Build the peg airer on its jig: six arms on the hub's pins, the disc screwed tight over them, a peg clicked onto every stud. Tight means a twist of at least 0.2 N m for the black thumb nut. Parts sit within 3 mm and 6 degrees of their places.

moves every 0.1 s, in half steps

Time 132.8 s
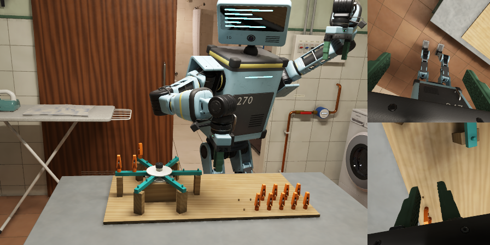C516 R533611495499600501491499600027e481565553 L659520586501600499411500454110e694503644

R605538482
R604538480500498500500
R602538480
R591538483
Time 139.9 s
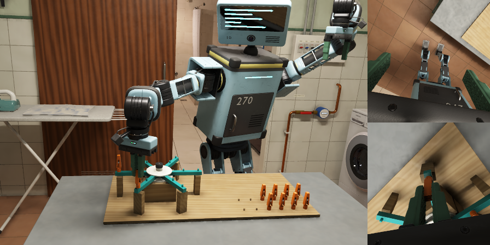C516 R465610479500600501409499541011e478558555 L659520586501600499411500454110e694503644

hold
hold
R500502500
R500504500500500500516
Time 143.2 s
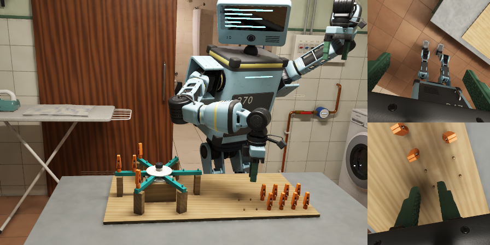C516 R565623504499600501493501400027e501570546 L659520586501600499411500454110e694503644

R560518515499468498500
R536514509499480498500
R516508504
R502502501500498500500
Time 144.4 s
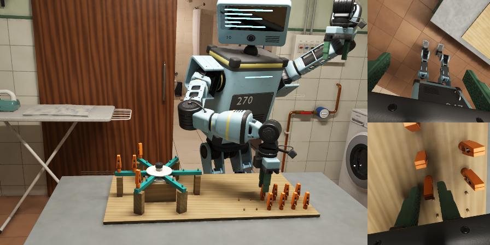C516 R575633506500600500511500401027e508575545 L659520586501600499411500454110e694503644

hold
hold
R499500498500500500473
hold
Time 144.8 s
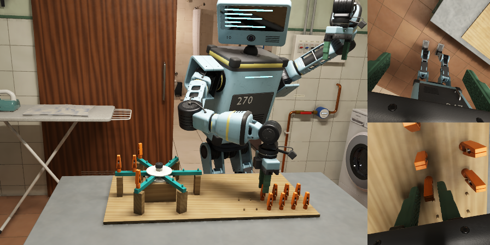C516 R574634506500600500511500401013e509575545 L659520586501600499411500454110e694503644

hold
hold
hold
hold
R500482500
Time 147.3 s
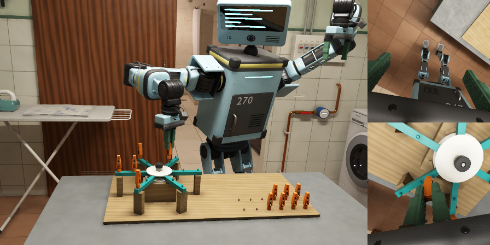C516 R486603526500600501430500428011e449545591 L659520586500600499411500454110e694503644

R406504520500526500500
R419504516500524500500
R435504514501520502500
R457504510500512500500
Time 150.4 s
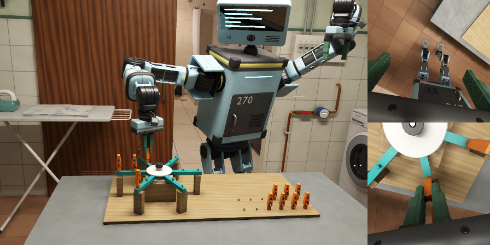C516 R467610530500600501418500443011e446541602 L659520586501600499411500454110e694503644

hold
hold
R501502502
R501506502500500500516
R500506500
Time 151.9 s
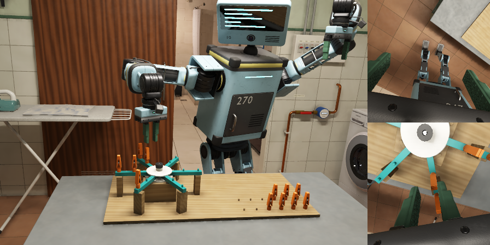C516 R473598528500600500421500439027e446542600 L659520586501600499411500454110e694503644

R583484469500476500500
R596496463500474500500
R600508464500472500500
R602516464500472500500
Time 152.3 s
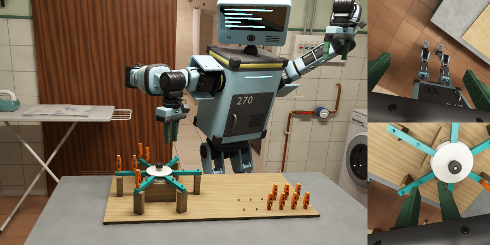C516 R492596520500600500434500425027e451548585 L659520586501600499411500454110e694503644

R600522464500472500500
R602528464500470500500
R600532464500472500500
R602534464500472500500
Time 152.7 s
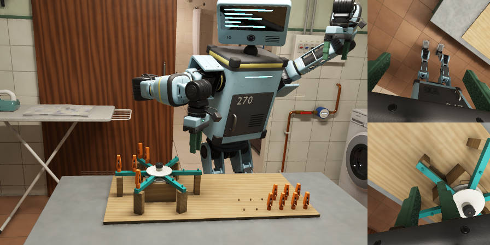C516 R517603511499600501454501411027e467559564 L659520586501600499411500454110e694503644

R602536464500472500500e569530435
R600536464499472498500
R600534462498472499500
R602534464498472501500
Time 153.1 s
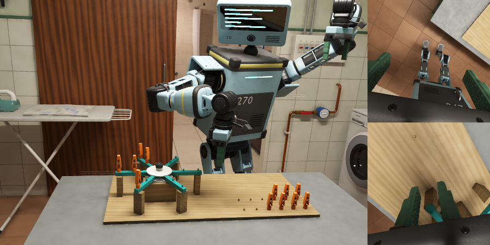C516 R536610504500600501471501404027e479563555 L659520586501600499411500454110e694503644

R602536464500472500500
R602536464499472498500
R600536464498472499500
R598534465498472501500
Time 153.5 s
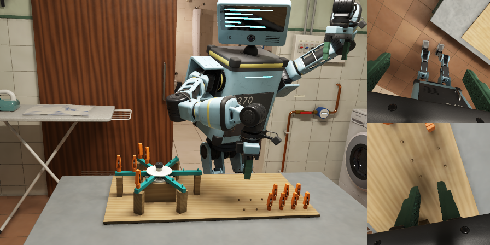C516 R559618496500600501492501400027e500568545 L659520586501600499411500454110e694503644

R587532470500474500500
R574530474499480498500
R550526480498486499500
R530520488498492499500
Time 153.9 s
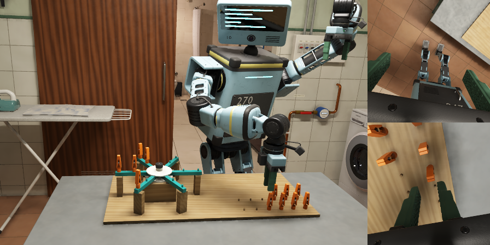C516 R575625491500600501508501400027e518570542 L659520586501600499411500454110e694503644

R511510495500496500500
R504504499500498500500
hold
hold
hold
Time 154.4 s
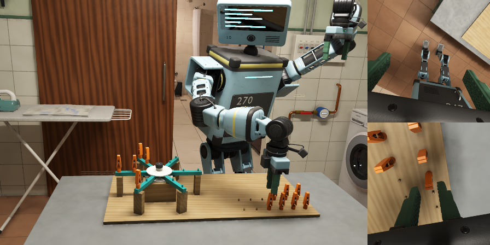C516 R576626490500600501510501401027e520571542 L659520586501600499411500454110e694503644

hold
R500514500
R500526500
R498532501
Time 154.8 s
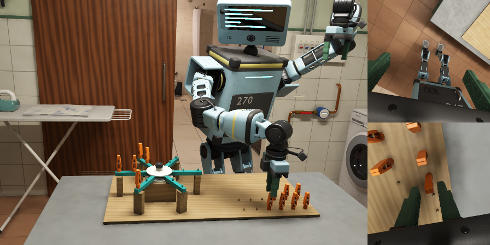C516 R576629490500600501510501401027e520572542 L659520586501600499411500454110e694503644

R498528499
R500524500
R500514500
R500506500
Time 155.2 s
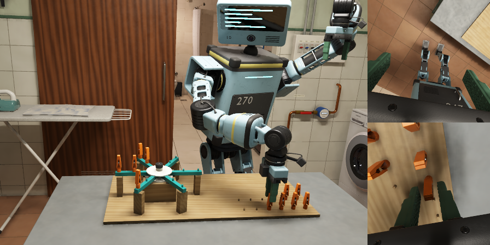C516 R576634490500600501510501401027e521574543 L659520586501600499411500454110e694503644

hold
hold
R502500499500500500473
hold
hold
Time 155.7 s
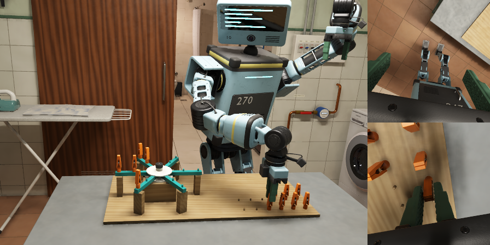C516 R576634490500600501510501401011e521574543 L659520586501600499411500454110e694503644

hold
hold
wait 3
R500482500
R498464501
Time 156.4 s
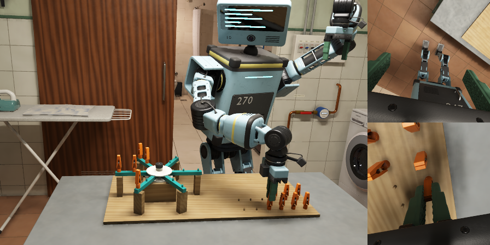C516 R576633490500600501510501401011e521574543 L659520586501600499411500454110e694503644

R488456501500498500500
R473460501500494500500
R448460500500486500500
R427460499500480500500
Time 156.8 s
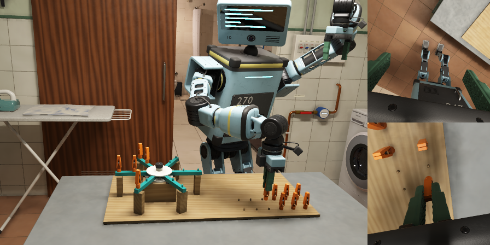C516 R570623490500600500516500401011e514570542 L659520586500600499411500454110e694503644

R409464500502474499500
R397466501502470499500
R392468501500470500500
R392470501500470500500
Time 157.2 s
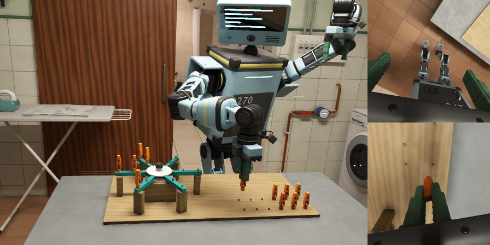C516 R549616490500600500536500407011e496566546 L659520586500600499411500454110e694503644

R392472501501470502500
R395474502501470502500
R394476500500470500500
R390478501500470500500
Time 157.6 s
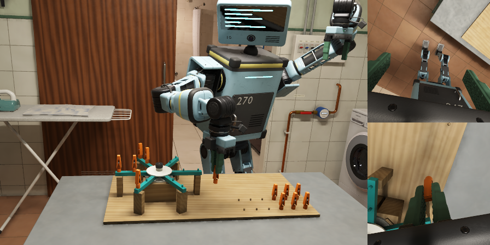C516 R525610490500600500557500417011e481562553 L659520586500600499411500454110e694503644

R394482500500470500500
R394482500500470500500
R394486500501470502500
R392490501501470502500
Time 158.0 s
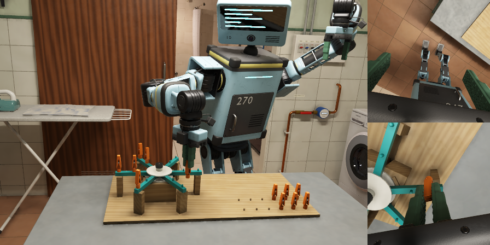C516 R502606491500600500574500432011e471558561 L659520586500600499411500454110e694503644

R392494501500470500500
R392496501500470500500
R404498499500472500500
R419500499501476502500
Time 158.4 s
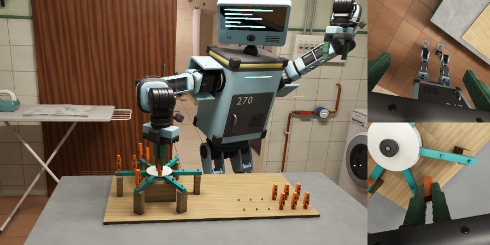C516 R479605491500600500587500450011e465556566 L659520586501600499411500454110e694503644

R444500501501484502500
R465502501500490500500
R484502500
hold
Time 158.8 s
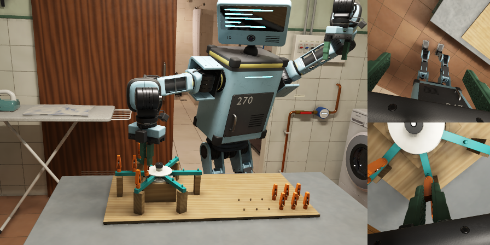C516 R470605491500600501591500458011e464556567 L659520586501600499411500454110e694503644

hold
R501506502
R501512504
R501516502
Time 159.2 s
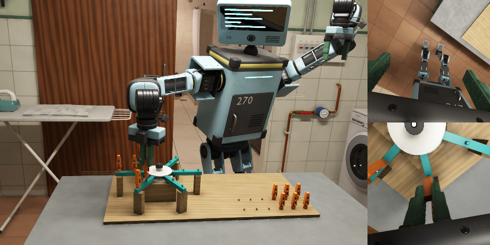C516 R471607492500600501591500458011e463556568 L659520586501600499411500454110e694503644

R502516499
R502516499
R500514500
R500514500
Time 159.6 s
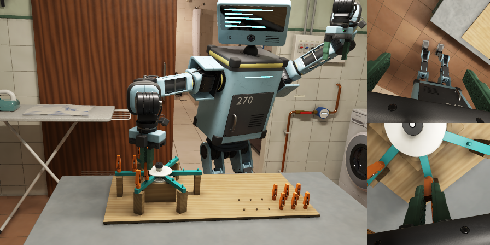C516 R471609492500600500591500458011e463556568 L659520586501600499411500454110e694503644

R500518500
R500522500
R500522500
R500518500
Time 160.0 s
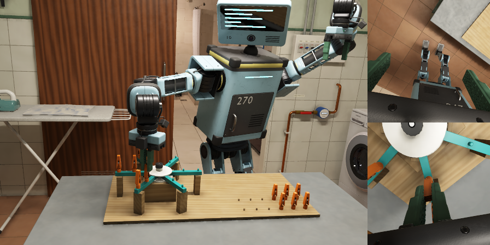C516 R471611492500600500591500458011e463557568 L659520586500600499411500454110e694503644

R500514500
R500504500
R500496500
R500494500
hold
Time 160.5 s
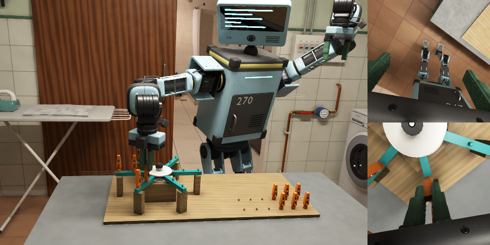C516 R471610492500600501591500458011e463557568 L659520586501600499411500454110e694503644

hold
hold
hold
R500502500
R500504500500500500516
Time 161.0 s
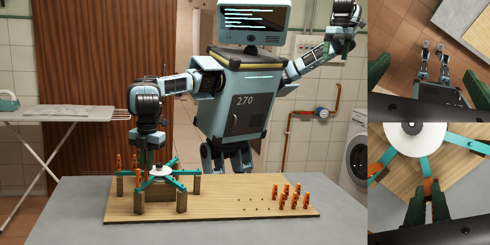C516 R471610492500600501591500458011e463557568 L659520586501600499411500454110e694503644

R500504500
hold
hold
hold
hold
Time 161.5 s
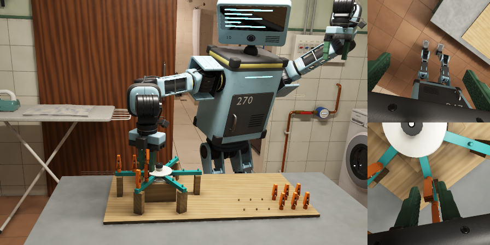C516 R471611492500600501591500458027e463557568 L659520586501600499411500454110e694503644

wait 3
R499500502
hold
R500500500
hold
R500498500
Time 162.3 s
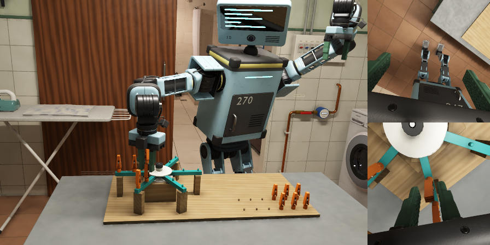C516 R471611492500600501591500458027e463557568 L659520586501600499411500454110e694503644

R500482500
R502464499
R511448501500502500500
R524440504500506500500
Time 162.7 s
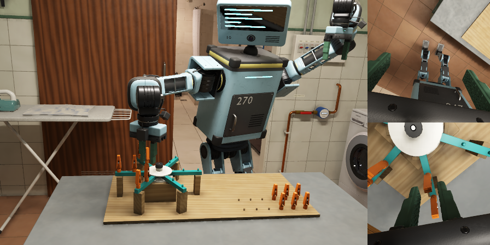C516 R472602492500600501590500457027e463555568 L659520586501600499411500454110e694503644

R545450506500512500500
R567468509500518500500
R588484511500524500500
R601496514500526500500e513498486
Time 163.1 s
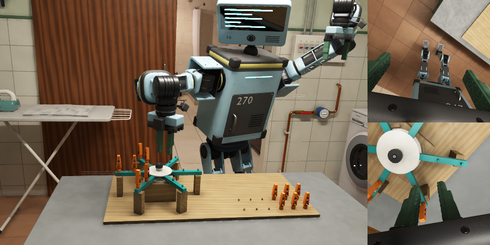C516 R488596494500600500583500444027e464555566 L659520586501600499411500454110e694503644

R606508516500528500500
R606516516500528500500
R608524516502528499500
R608528514502528499500
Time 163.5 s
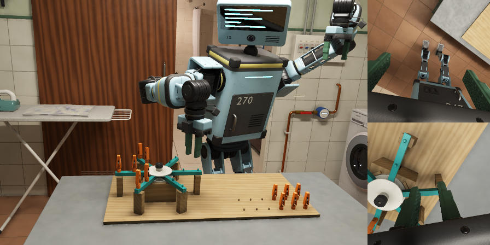C516 R512600497499600500569501428027e469556562 L659520586501600499411500454110e694503644

R606532515500528500500
R606534515499528498500
R606536515499528498500
R606536515500528500500
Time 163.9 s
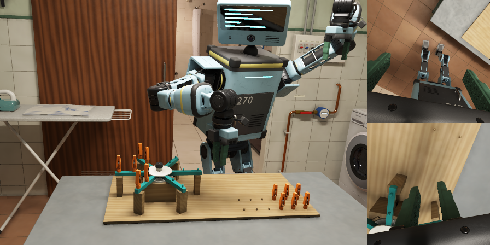C516 R535607500500600500552501415027e479561555 L659520586501600499411500454110e694503644

R606536516500528500500
R606536515500528500500
R608536516500528500500
R608536516499528498500
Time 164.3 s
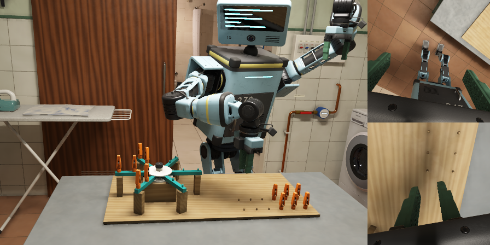C516 R558615504499600501533501406027e494567547 L659520586501600499411500454110e694503644

R606534515499528498500
R603534513500528500500e580516480
R591532512500524500500
R575530510500520500500
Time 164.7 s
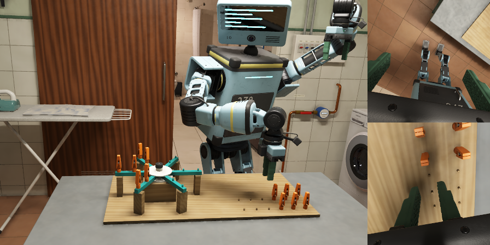C516 R579623506499600501514501401027e510571543 L659520586501600499411500454110e694503644

R554526508500514500500
R533518506499508498500
R515510502499504498500
hold
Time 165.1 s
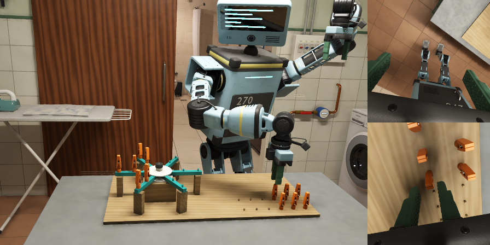C516 R585626507500600501509501400027e518573543 L659520586501600499411500454110e694503644

hold
hold
R500514500
R500526500
R500532500
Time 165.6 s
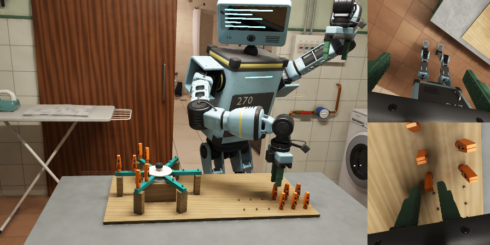C516 R585629507500600501509501400027e518574543 L659520586501600499411500454110e694503644

R500528500
R500522500
R500514500
R500508500
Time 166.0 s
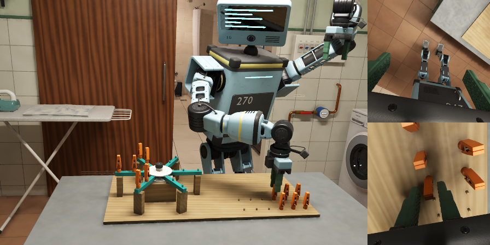C516 R585634507500600501509501400027e518576544 L659520586501600499411500454110e694503644

hold
hold
R501500502500500500473
hold
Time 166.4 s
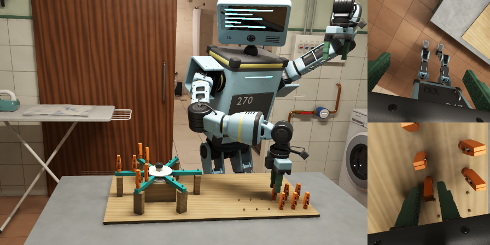C516 R585634507500600501509501400020e518577544 L659520586501600499411500454110e694503644

R500500500
hold
hold
hold
R500482500
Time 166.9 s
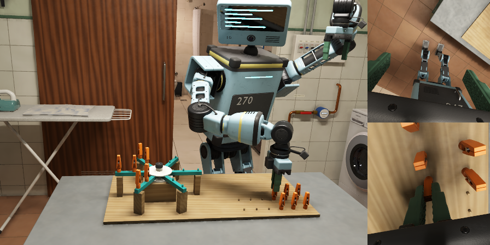C516 R585634507500600501509501400011e518577544 L659520586501600499411500454110e694503644

R498466501
R490460503500498500500
R481462505500494500500
R461464509500488500500
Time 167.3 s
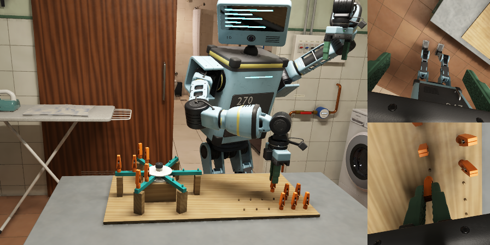C516 R583625508500600500512500401011e515573543 L659520586500600499411500454110e694503644

R444466513500482500500
R422470517500476500500
R406472522501472502500
R399474524502470501500
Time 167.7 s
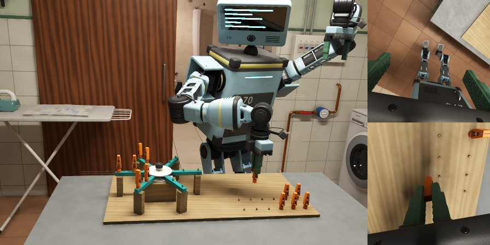C516 R565619512500600500530500405011e499570546 L659520586500600499411500454110e694503644

R397476524502468499500
R395478525500468500500
R395478527501466502500
R395480527502466501500
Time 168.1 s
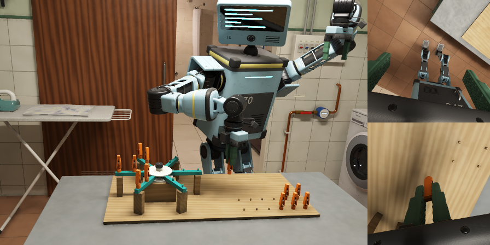C516 R542613518500600500553500415011e478564555 L659520586500600499411500454110e694503644

R397482524502468501500
R395482525500468500500
R397482524500468500500
R395484525500468500500
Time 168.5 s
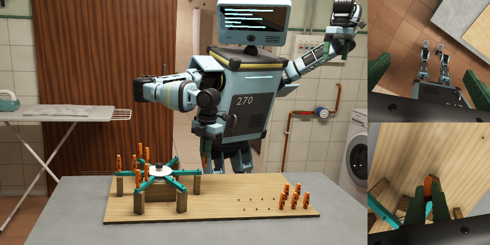C516 R519610524500600500572500431011e461557570 L659520586500600499411500454110e694503644

R397484526500468500500
R399484524501468502500
R404486522502470501500
R418490518502474499500
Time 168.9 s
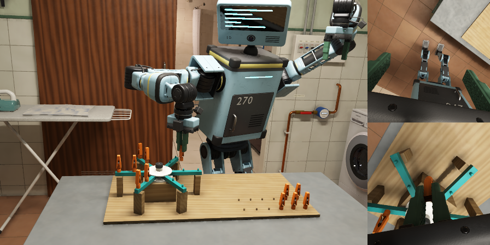C516 R498606529500600501586500449011e451547587 L659520586500600499411500454110e694503644

R434490516500478500500
R456492512501486502500
R473494507501492502500e493498519
R488498501
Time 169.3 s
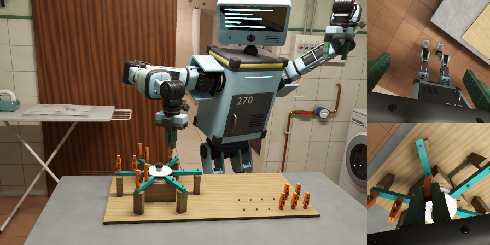C516 R489605531499600500591501458011e448544595 L659520586500600499411500454110e694503644

hold
R500500500500500500500
hold
R500500500
